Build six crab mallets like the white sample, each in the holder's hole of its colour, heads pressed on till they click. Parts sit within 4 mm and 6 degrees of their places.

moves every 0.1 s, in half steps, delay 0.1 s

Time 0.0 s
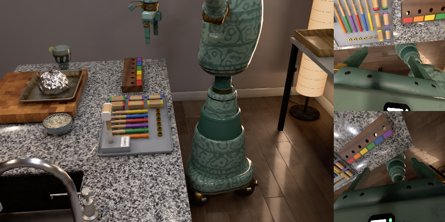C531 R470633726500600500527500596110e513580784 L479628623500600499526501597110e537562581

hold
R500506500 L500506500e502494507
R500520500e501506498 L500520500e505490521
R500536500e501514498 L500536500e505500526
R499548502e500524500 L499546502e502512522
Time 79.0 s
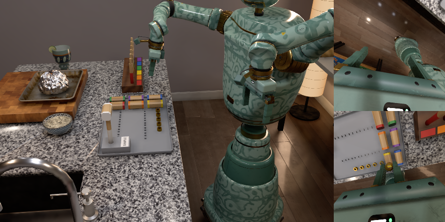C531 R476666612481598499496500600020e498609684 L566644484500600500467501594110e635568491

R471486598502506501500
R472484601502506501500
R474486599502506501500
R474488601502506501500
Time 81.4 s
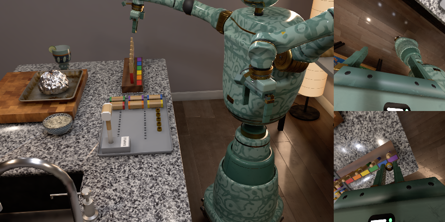C531 R449654731480598504520500598020e529618723 L566643484500600499467501594110e635568491

hold
hold
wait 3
R487514501
R475528503
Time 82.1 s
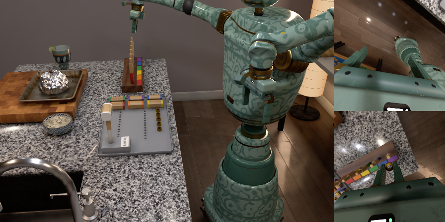C531 R449654730480598504520500598020e529618723 L566644484500600499467501594110e635568491

R477530504
R486526503
R496524500e498498499 Le500500500
R500524500
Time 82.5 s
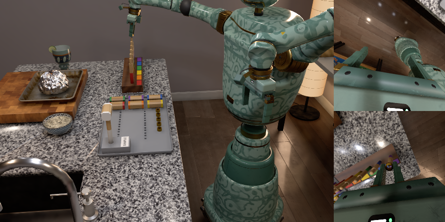C531 R444659731480598504520500598020e526618721 L566644484500600499467501594110e635568491

R502514501
hold
hold
hold
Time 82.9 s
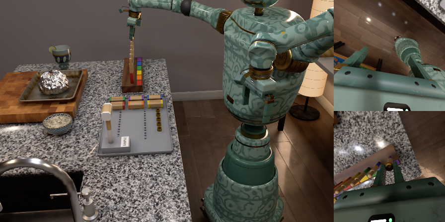C531 R444663731480598504520500598020e526618721 L566643484500600499467501594110e635568491

hold
R500512500
R500526500
R500526500
R500518500498500499512
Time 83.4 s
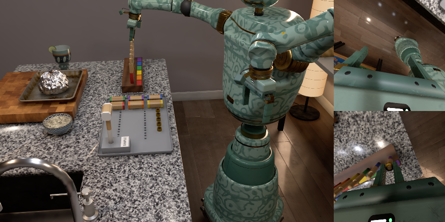C531 R444667731480598504520500598020e526619721 L566644484500600499467501594110e635568491

R503510499
hold
hold
R504498500
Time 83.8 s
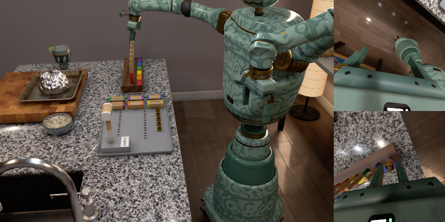C531 R444669731480598504520501598032e526619721 L566644484500600499467501594110e635568491

R530492494
R555488485
R565490461500498500500
R558496433500496500500
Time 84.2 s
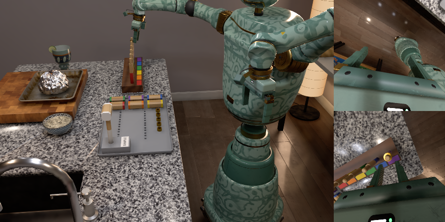C531 R452667729480598504520500598032e533620725 L566644484500600499467501594110e635568491

R541506411500496500500
R528512399498496499500
R522516395498494499500
R518516393
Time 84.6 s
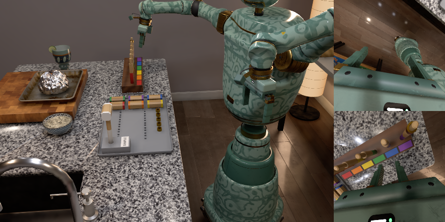C531 R460669709479598504517500598032e540622729 L566644484500600499467501594110e635568491

R516516392499496497500
R513518394499494497500
R511520393498494499500
R511518393498496499500
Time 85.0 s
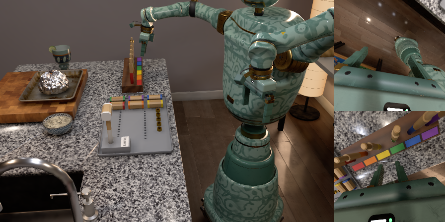C531 R463673687480598503514500599032e534621726 L566644484500600499467501594110e635567491

R513518394498496499500e448490469
R513518395500494500500e446488462
R513518395499494502500e446494458
R514520396e442496450
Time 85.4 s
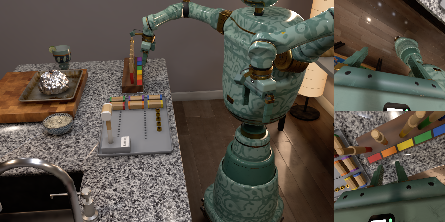C531 R465677663480598502510500599032e523620719 L566644484500600499467501594110e635567491

R514518396498496499500
R513518395498494499500
R514520396498494499500
R516520397500496500500
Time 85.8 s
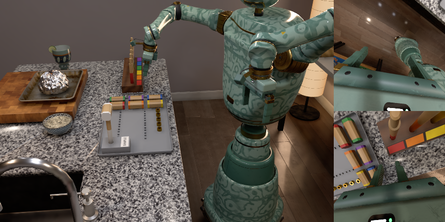C531 R468681641480598501507500600032e510619707 L566643484500600499467501594110e635568492

R516520397500496500500
R517518395497494501500
R519518396497494501500
R518520398
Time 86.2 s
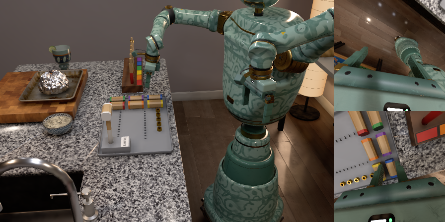C531 R471686618480598501504500600032e499620689 L566644484500600499467501594110e635568492

R518520398500496500500
R521520397500494500500
R523520397497494501500
R523518397497496501500
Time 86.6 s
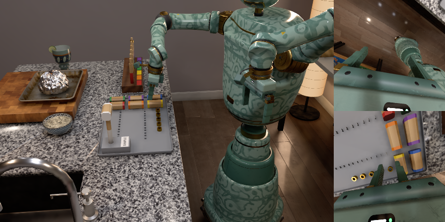C531 R475690595480598500500500600032e493622668 L566644484500600499467501594110e635568492

R522518399497496501500
R524520400500494500500
R526520399
R526518401497496501500
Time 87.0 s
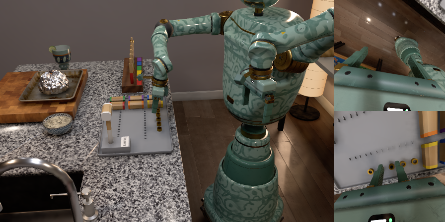C531 R480695573480598500497500600032e493625646 L566644484500600499467501594110e635568492

R524514415497496501500
R519510434497496501500
R509506465
R502502490
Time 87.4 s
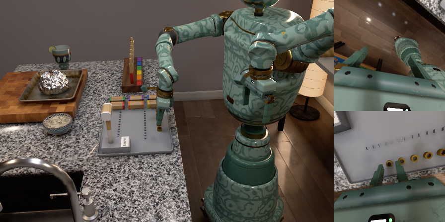C531 R484698557480598499495500600032e498629628 L566644484500600499467501594110e635568492

hold
hold
hold
hold
hold
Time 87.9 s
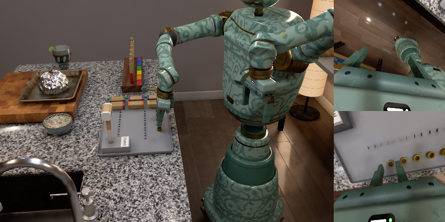C531 R485698556480598498494501600032e498629627 L566644484500600499467501594110e635568492

R499498502
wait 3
R503514503
R505528504503500499500
R505534504
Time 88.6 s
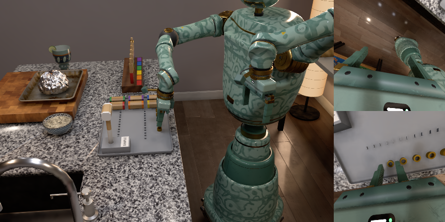C531 R485700556480598498495501600032e498630628 L566644484500600499467501594110e635568492

R504532501
R502526501
R499518502
R499508502
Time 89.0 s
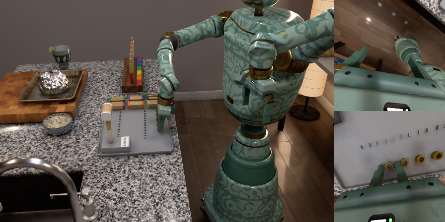C531 R485707557480598499495500600032e499634627 L566644484500600499467501594110e635568492

hold
R502500501
R502500501500500500468
hold
hold
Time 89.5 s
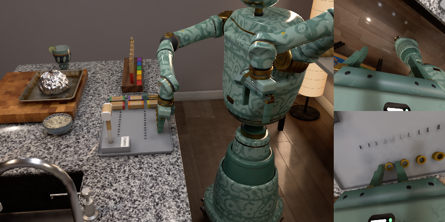C531 R485707557480598499494500600031e499635627 L566644484500600499467501594110e635568492

hold
R500494500
R499472502
R498450510
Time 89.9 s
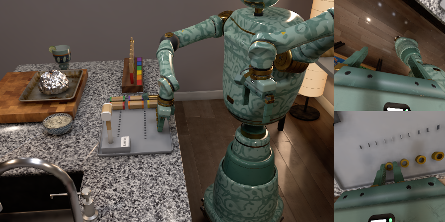C531 R485707557480598499494500600020e499635627 L566644484500600499467501594110e635568492

R492444538
R484448569
R478456590
R477460598
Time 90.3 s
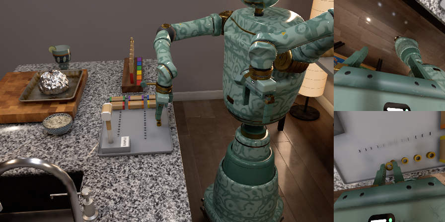C531 R483695567480598499494500600020e495627635 L566644484500600500467501594110e635568492

R476464600
R476466600
R475468602
R475468602
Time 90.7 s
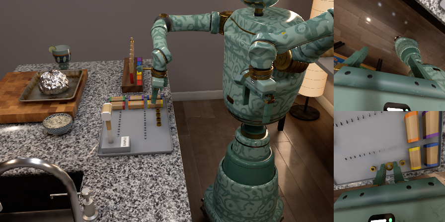C531 R478688588480598498494500600020e492621657 L566644484500600500467501594110e635568492

R475470602
R475470602
R477470603
R475470604
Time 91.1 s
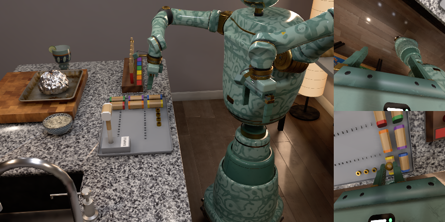C531 R473681610480598498494501600020e495618678 L566644484500600500467501594110e635568492

R475472604
R475472602
R475472602
R477472603
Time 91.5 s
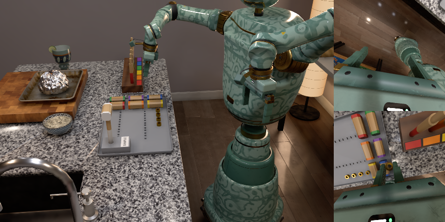C531 R468676629480598498494501600020e504617697 L566644484500600500467501594110e635568492

R475472602
R475472602
R475474602
R476474600
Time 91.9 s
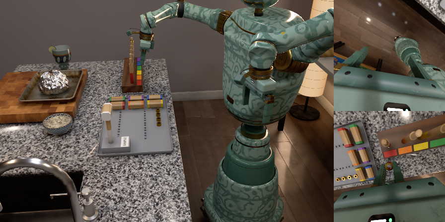C531 R463669654480598498494501600020e515617712 L566644484500600500467501594110e635568492

R475472602
R477474603
R476474600
R476474600
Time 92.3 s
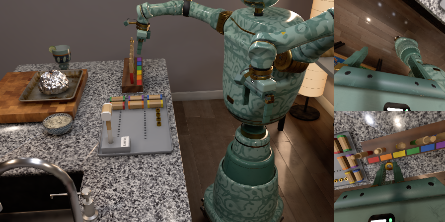C531 R458663676480598498494501600020e524618720 L566644484500600499467501594110e635568492

R476472600
R476474600
R476474600
R477474598
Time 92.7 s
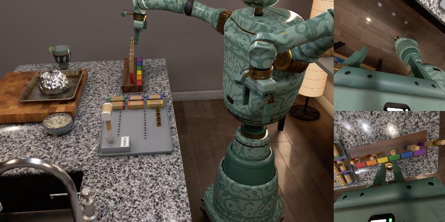C531 R453658698480598498494501600020e529619723 L566644484500600499467501594110e635568492

R479478586
R485484567
R490490537
R496496511500500500500
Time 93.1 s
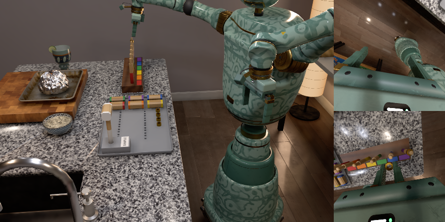C531 R449654715480598498494501600020e529618723 L566643484500600499467501594110e635568492

hold
R501498498
R501502498
R490514498
R482526497e489496496
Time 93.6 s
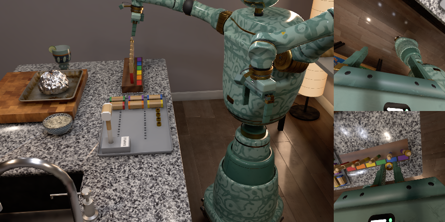C531 R449654715480598498494501600020e529618723 L566644484500600499467501594110e635568492

R484530498502500501500e491498496
R490528498e496502499
R496526499e500506500
R500522500e501504503
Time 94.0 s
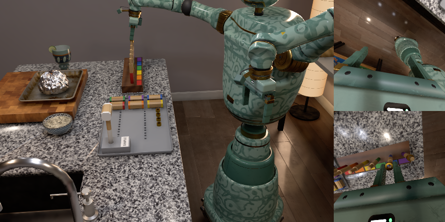C531 R445659715480598499494500600020e527618722 L566644484500600499467501594110e635567491

R502514501
hold
hold
hold
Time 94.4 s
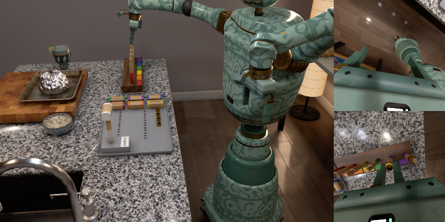C531 R445663715480598499494500600020e527619722 L566643484500600499467501594110e635568491

R500512500
R500524500
R502526501
R502520501500500500512
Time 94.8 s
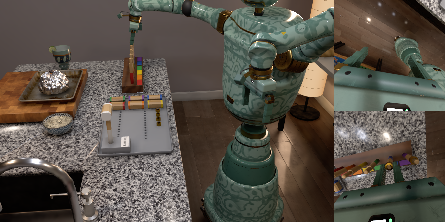C531 R445666715480598499494500600020e528619722 L566644484500600499467501594110e635568491

R500510500
R500502500
hold
R506498500
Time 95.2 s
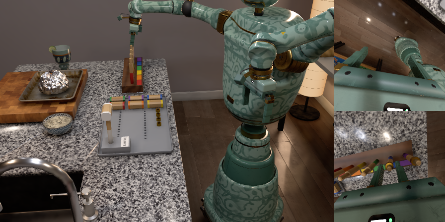C531 R445668715480598499494500600032e528620722 L566644484500600499467501594110e635568491

R529494503
R552490499
R557494475
R549502446
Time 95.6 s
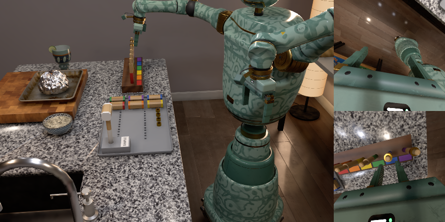C531 R452667714479598499494500600032e533620725 L566643484500600499467501594110e635568491

R537512420
R531520405
R527522397
R528520395
